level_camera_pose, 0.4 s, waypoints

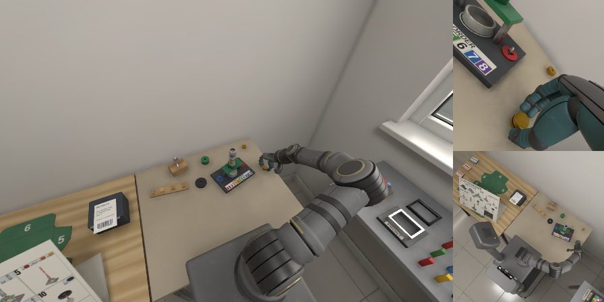R 189 733 559, -4 100 1, -62 -3 78, 26, tips 13 19 104, 18 58 105, 4 58 105. Base. Camera 749, 0 74 67, 100 0 0
R547683390496600501438497578026t500500500i500500500m500500500 B500500500

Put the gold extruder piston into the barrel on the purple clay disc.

R547683390496600501437497578003t500506500i500492500m500492500
